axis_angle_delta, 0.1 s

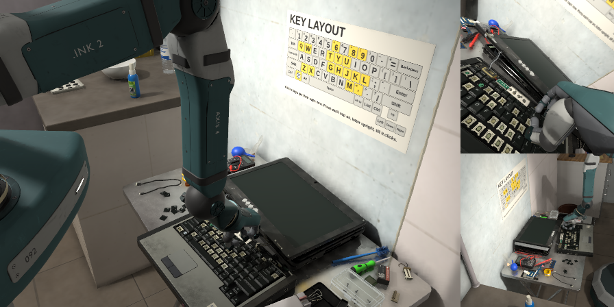R 381 344 55, -4 6 -100, 78 63 0, 5, tips 18 31 107, 18 60 109, 7 44 68. Base. Camera 387 -313 695, -4 86 -51, 100 5 0

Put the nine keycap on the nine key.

position: 0.3 -0.2 -1.7; rotation: 0.56 -0.70 -0.44 0.4; gripper: 0.3; thumb: 0.0 0.1 -0.1; index: 0.0 -0.3 -0.1; middle: 0.0 0.0 0.0
base: 0.0 0.0 0.0
